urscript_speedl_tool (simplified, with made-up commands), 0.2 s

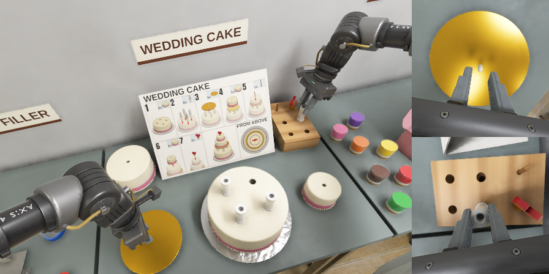R 306 589 633, -28 95 -10, -32 0 95, 24. L -216 642 223, 9 100 4, 45 0 -89, 26. Base. Camera 704, -6 75 66, 100 8 0

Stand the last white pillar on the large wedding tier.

right: speedl(in_tool([0.041, 0.002, -0.120, 0.00, 0.00, 0.00]), a=5)
right: rq_move(254)
left: speedl(in_tool([0.000, 0.000, 0.000, 0.00, 0.00, 0.00]), a=5)
left: rq_move(196)
set_base([0.000, 0.000, 0.00])
